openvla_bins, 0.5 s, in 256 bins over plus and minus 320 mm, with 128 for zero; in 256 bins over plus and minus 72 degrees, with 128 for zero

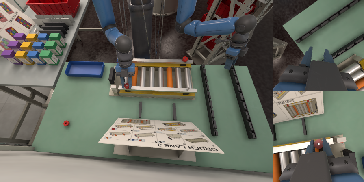R -54 -32 697, 2 81 59, -100 -4 9, 29. L 529 -150 706, 26 62 74, -75 62 -25, 41. Base. Camera 730, -6 -43 -90

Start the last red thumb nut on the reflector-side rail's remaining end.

128 127 125 128 128 128 110 128 128 128 128 128 128 110 128 128 128
